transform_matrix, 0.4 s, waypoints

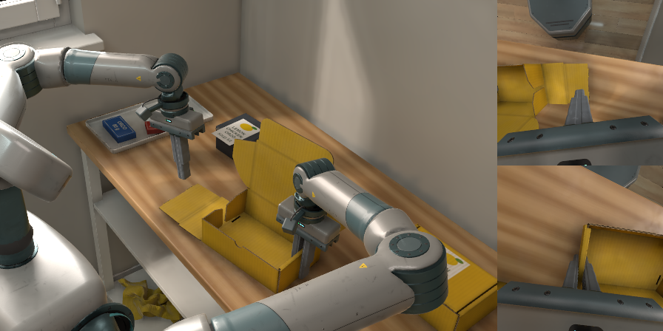R 608 -114 15, 1 5 -100, -2 100 5, 9. L 596 244 96, 1 -13 -99, -11 99 -13, 0. Base. Camera -234 -704 1034, 60 54 -59, 68 -73 3
right matrix: -1.000 -0.019 0.007 0.608 -0.019 0.998 0.052 -0.114 -0.008 0.052 -0.999 0.015; gripper: 0.009
left matrix: -0.994 -0.112 0.012 0.596 -0.112 0.986 -0.127 0.244 0.002 -0.128 -0.992 0.096; gripper: 0.000
base: 0.000 0.000 0.000

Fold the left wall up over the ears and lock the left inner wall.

right matrix: -1.000 -0.019 0.003 0.609 -0.018 0.995 0.099 -0.113 -0.004 0.099 -0.995 0.002; gripper: 0.000
left matrix: -0.984 -0.179 0.007 0.597 -0.171 0.930 -0.324 0.284 0.051 -0.320 -0.946 0.023
